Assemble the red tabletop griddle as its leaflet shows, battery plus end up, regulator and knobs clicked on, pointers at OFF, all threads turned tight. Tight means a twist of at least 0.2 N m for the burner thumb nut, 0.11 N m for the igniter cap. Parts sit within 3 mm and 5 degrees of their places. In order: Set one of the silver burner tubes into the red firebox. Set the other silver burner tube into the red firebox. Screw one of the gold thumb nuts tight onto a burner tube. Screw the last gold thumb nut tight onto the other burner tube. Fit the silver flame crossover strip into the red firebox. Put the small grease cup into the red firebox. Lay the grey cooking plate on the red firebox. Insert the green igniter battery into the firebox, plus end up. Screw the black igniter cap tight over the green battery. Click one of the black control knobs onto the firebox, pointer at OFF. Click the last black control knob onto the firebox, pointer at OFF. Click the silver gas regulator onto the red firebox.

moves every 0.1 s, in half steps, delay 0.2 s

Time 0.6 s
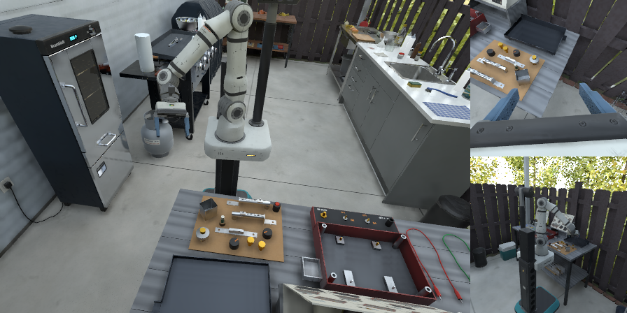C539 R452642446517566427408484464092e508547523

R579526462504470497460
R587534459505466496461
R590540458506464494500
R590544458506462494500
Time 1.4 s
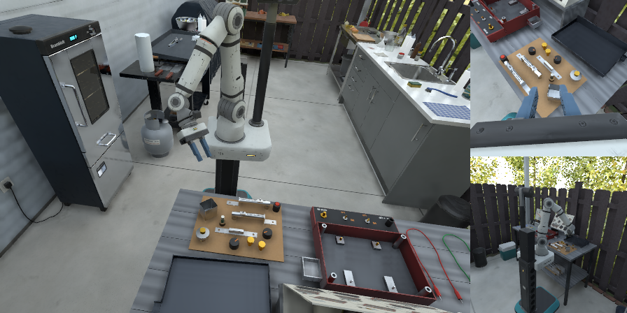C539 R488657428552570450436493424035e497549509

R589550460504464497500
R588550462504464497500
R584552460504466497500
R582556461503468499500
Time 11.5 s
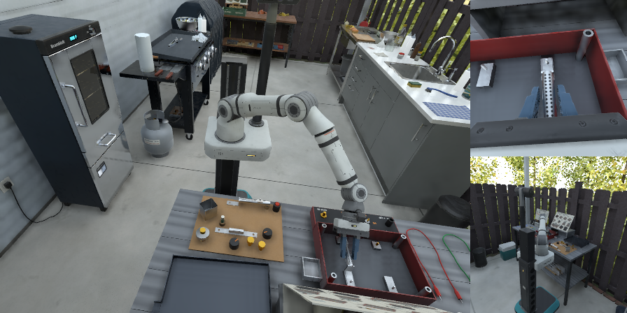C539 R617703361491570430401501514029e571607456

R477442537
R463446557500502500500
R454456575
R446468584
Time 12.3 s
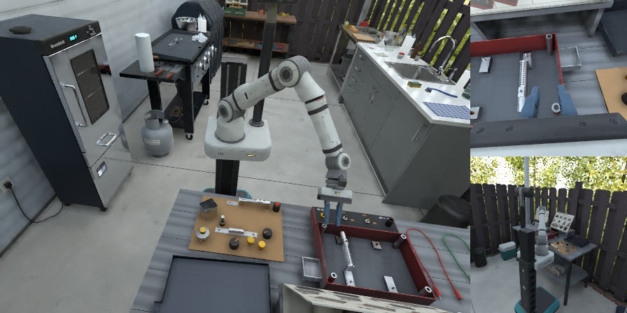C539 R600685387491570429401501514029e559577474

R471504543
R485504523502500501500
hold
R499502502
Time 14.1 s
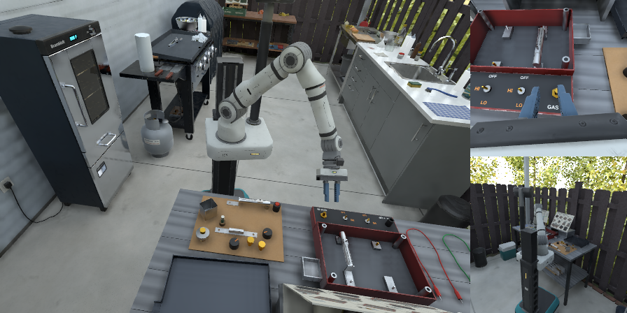C539 R614686412503571429400501497029e564572486

B506506595
B506507601
R500496504 B509510600
B507510600
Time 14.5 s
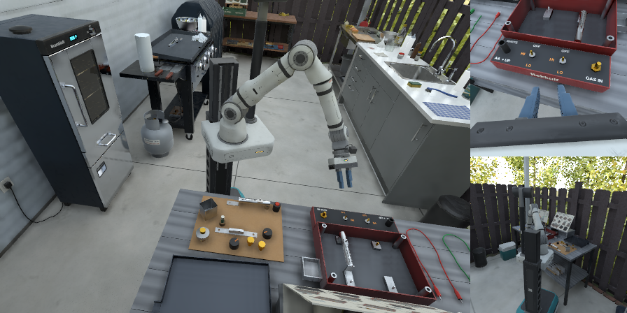C539 R640685440520571432404501473029e575572501

B505509600
B508513600
B509517591
B506512585
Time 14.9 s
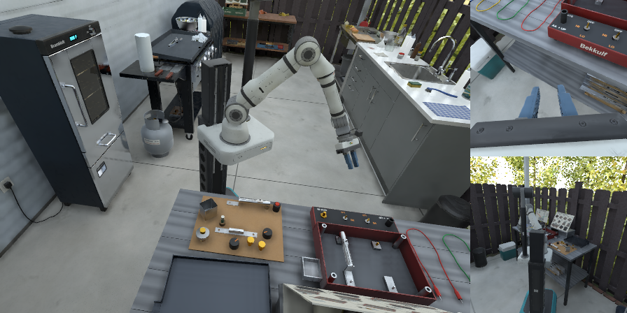C539 R659684477538570440415502448029e582571518

B507513591
B513519583
B510516575
R499504493 B504510566
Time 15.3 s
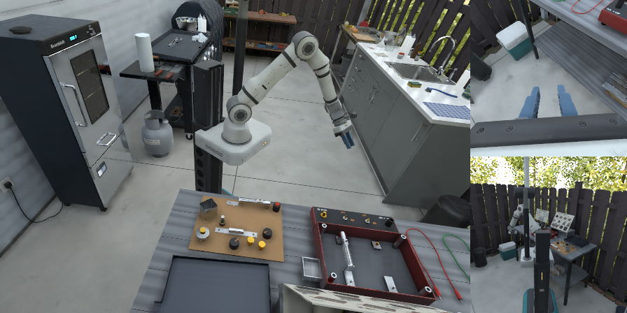C539 R671684520553570453432502426029e586571537

B505513570
B505518566
B502514564
B503515566
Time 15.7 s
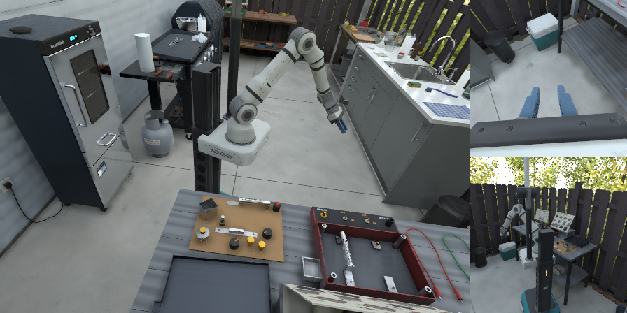C539 R674685551561571464448501414029e585572549

B506520553
R517514507 B503518541
B500515534
B500517534
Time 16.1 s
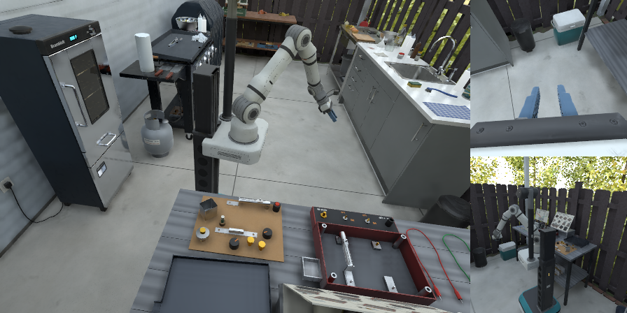C539 R670687579566571475464500407029e582572560

B498519531
R503506502 B497518527
B497519522
hold
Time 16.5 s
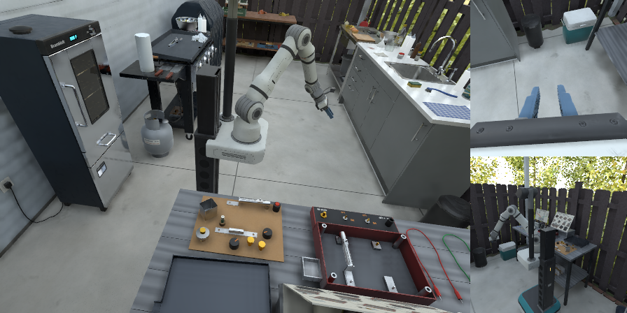C539 R667686589568571480472501404029e580572564

R505504503 B502520509
B510520506
B519520497
R505504498 B527519488
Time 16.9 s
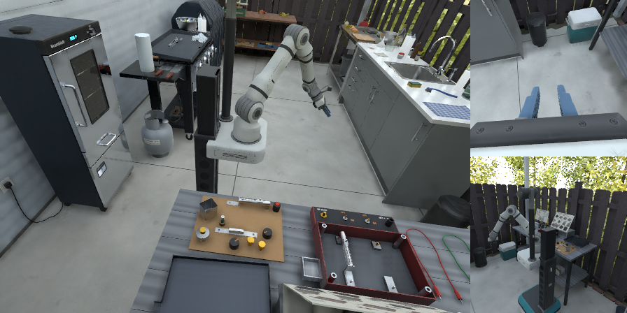C539 R664686593569571483475501403029e580572566

B533518483
R502500497 B537517482
B542517482
B546516482
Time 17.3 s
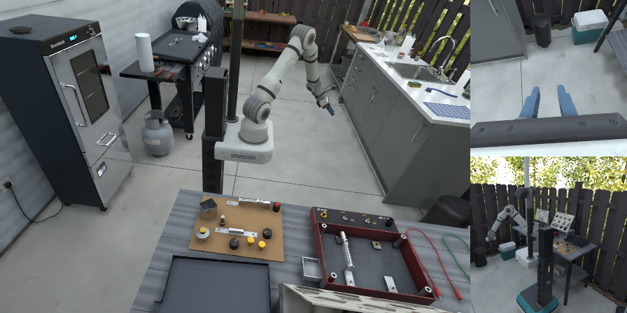C539 R676686596569571485478501403029e594572566

B547515482
B548515482
B547514482
B545514481
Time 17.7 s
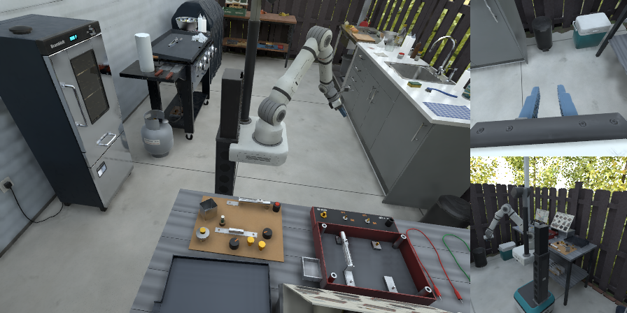C539 R696686594569571485478501403029e614572564

B541513481
B536513481
B530512481
B523512481
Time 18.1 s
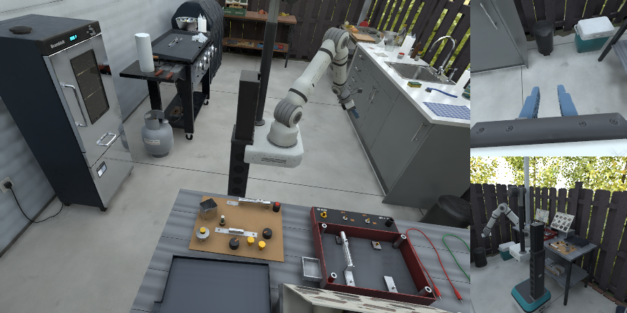C539 R714686592569571485478501403029e632572562

B515512481
B507512481
hold
hold
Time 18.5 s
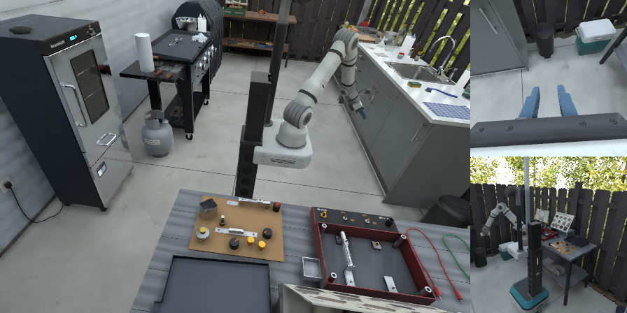C539 R722686591569571485478501403029e638572561

hold
hold
hold
hold
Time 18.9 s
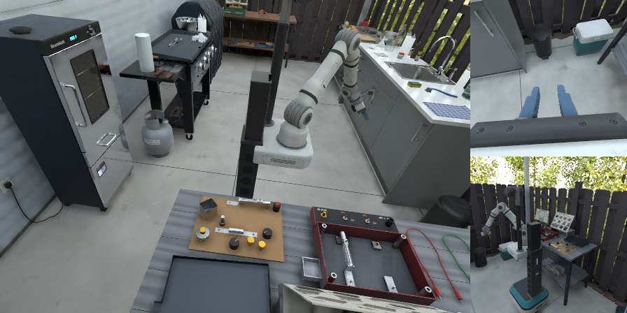C539 R725686587569571483475501403029e640572560

hold
hold
R500490500 B500500500
R502480497498498499506
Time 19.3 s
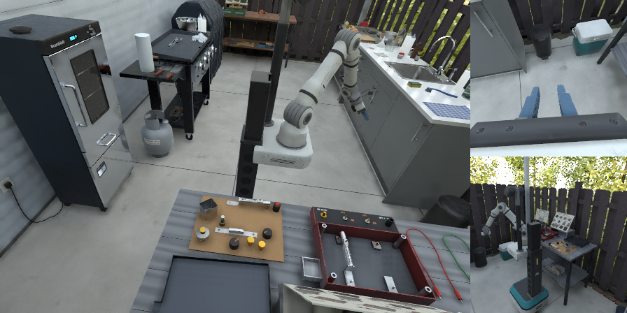C539 R724686587569571483475501403029e640572560

R507468479494494499500
R516462459488488500500
R526464430481480501500
R529470404474472501500
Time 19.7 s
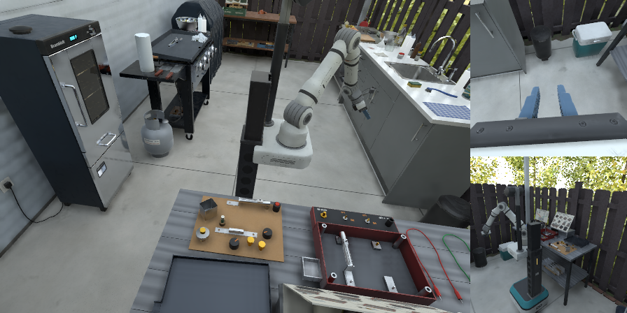C539 R726681584570570483478498402034e638568555

R530478384469466503500
R526488375465464506500
R518496373462464506500
R512500372463464509500
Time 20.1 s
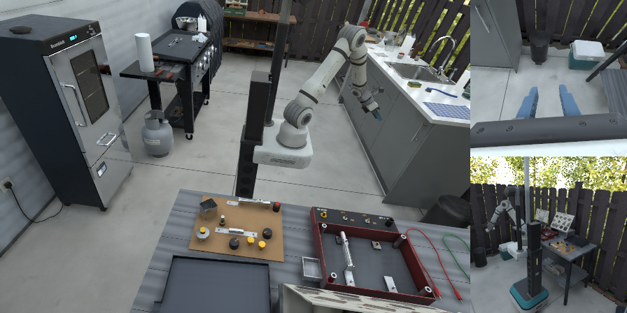C539 R732675562572568484500477403035e638563542

R503504371464466512500
R499506371464466512500
R491506373465468513500
R483508374466472515500
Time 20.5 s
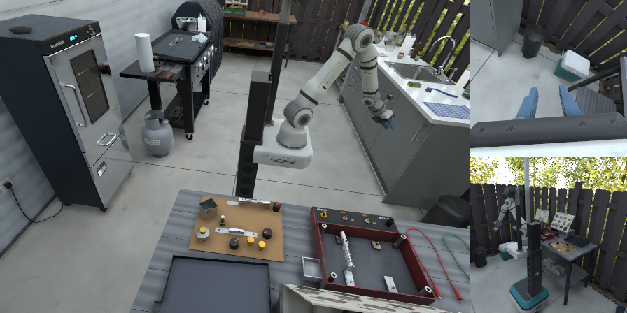C539 R734675534571569485528452417035e638560528

R478508375471476516500
R473508377475480516500
R464508377479488518500
R456508377483494518500
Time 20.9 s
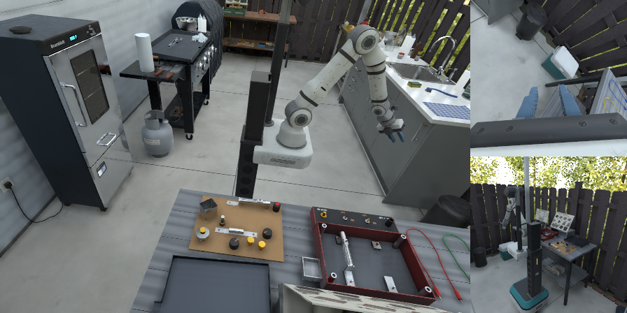C539 R731677510568572483547440436035e637559519

R451508379488498516500
R445508377491502516500
R435508379493502517500
R428510382495504518500
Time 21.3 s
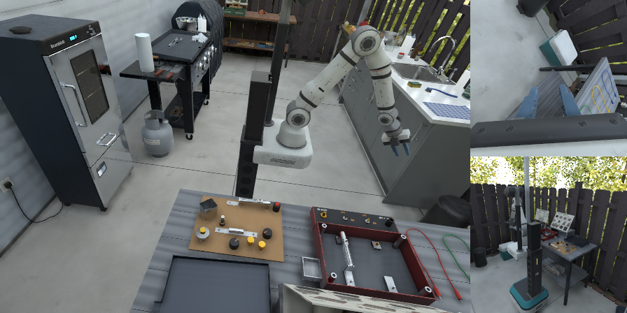C539 R722678483559577478559439447035e634558508

R423510388496504516500
R418510392497504517500
R411510397498502515500
R405512403501502514500
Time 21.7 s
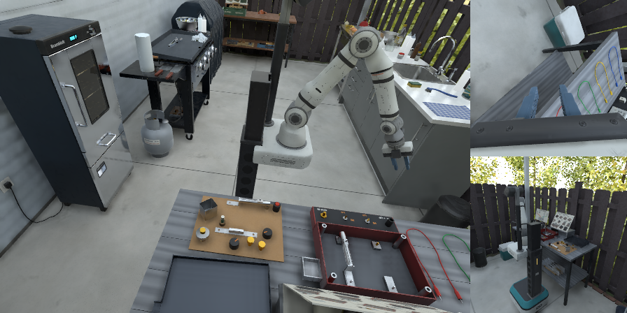C539 R705680455547584473567446449035e627557496

R401512410501502514500
R398512416502502513500
R393512424502500513500
R392510431502498513500
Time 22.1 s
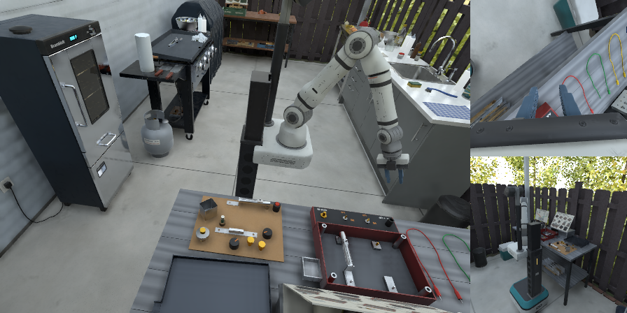C539 R685682434537589473572454448035e620557488

R388508438503492515500
R386510445501486519500
R380510451499474522500
R377510458498464529500
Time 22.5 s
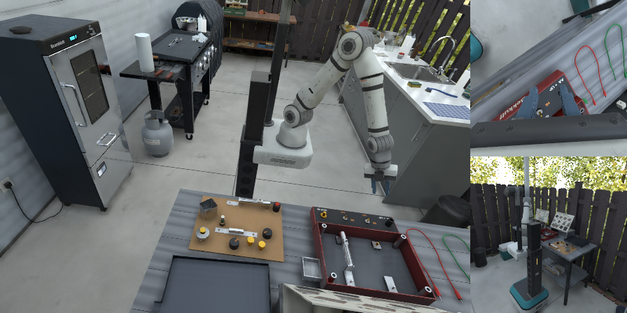C539 R661684419529593477579463451035e611557481

R370510466498454533500
R364510472499446538500
R362508480503440543500
R360508488507436545500
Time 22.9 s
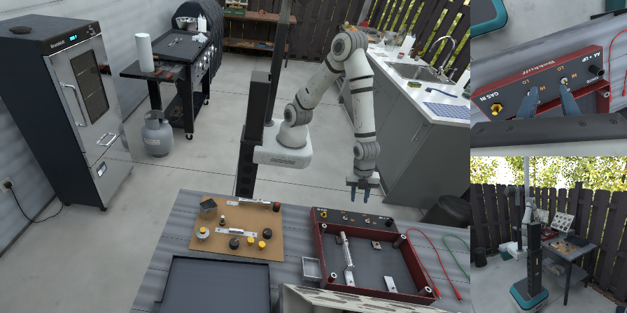C539 R637686412517597481594478473035e605557478

R360508497511436545500
R359506506518436546500
R363506515524434548500
R366504522528434548500
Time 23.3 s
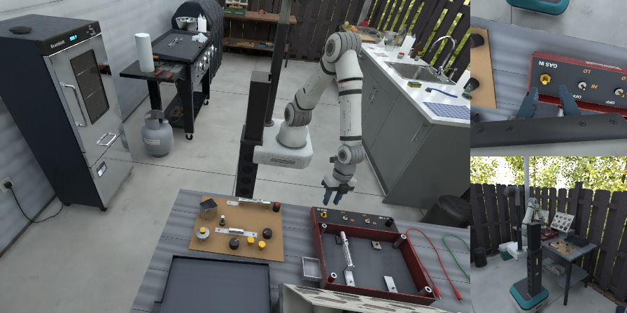C539 R606688409493599488598509519035e599558474

R369504530534434546500
R371506538538434547500
R380510543543436542500
R390512546547440540500
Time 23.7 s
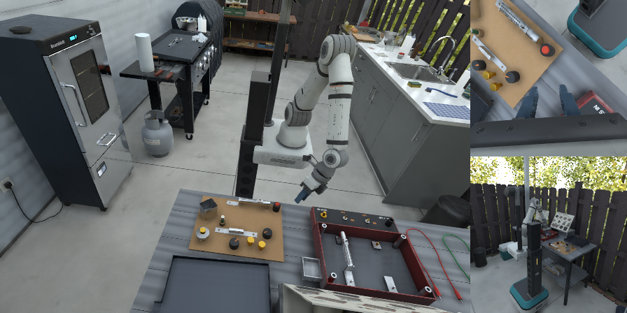C539 R572689415459591498563530571035e592560469

R405516543547448535500
R427516537542456528500
R460510523526474515500
hold
